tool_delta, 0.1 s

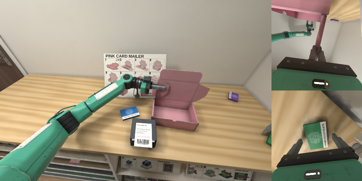R 703 528 257, -1 100 -1, 62 0 -79, 108. L 153 387 492, 98 3 -21, 21 -4 98, 8. Base. Camera 555, 0 64 77, 100 0 0

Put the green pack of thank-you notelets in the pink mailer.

R502499511500500500500 L506500500500502500492 B500500500
